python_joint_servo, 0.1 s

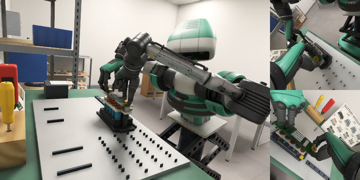R joints 141 47 -99 119 85 -76 64, 510 -82 126, -1 0 -100, 98 18 -1, 18, tips 15 31 124, 24 63 126, 7 64 125, -10 41 58, -21 41 52. L joints 117 41 -78 88 128 -87 -55, 510 84 128, 1 0 -100, 31 95 0, 18, tips 15 -31 124, 24 -62 125, 6 -64 125, -10 -42 57, -21 -41 51. Torso joints 122. Base. Camera 821 586 313, -54 -81 -24, -84 52 13
right.servo_j([2.455, 0.827, -1.722, 2.080, 1.485, -1.322, 1.115])
right.gripper.move(0.018)
right.move_thumb(0.015, 0.031, 0.124)
right.move_index(0.024, 0.063, 0.126)
right.move_middle(0.007, 0.064, 0.125)
right.move_ring(-0.010, 0.041, 0.058)
right.move_little(-0.021, 0.041, 0.052)
left.servo_j([2.035, 0.723, -1.362, 1.542, 2.228, -1.525, -0.961])
left.gripper.move(0.018)
left.move_thumb(0.015, -0.031, 0.124)
left.move_index(0.024, -0.062, 0.125)
left.move_middle(0.006, -0.064, 0.125)
left.move_ring(-0.010, -0.042, 0.057)
left.move_little(-0.021, -0.041, 0.051)
torso.move(0.122)
base.move(0.000, 0.000, 0.000)

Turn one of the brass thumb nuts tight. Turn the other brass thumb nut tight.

right.servo_j([2.520, 0.657, -1.777, 2.023, 1.473, -1.569, 1.620])
right.gripper.move(0.003)
right.move_thumb(0.016, 0.041, 0.121)
right.move_index(0.023, 0.057, 0.124)
right.move_middle(0.006, 0.059, 0.123)
right.move_ring(-0.010, 0.041, 0.057)
right.move_little(-0.021, 0.042, 0.052)
left.servo_j([2.016, 0.538, -1.337, 1.313, 2.284, -1.824, -1.374])
left.gripper.move(0.003)
left.move_thumb(0.015, -0.040, 0.121)
left.move_index(0.023, -0.057, 0.124)
left.move_middle(0.006, -0.060, 0.123)
left.move_ring(-0.010, -0.042, 0.056)
left.move_little(-0.021, -0.042, 0.051)
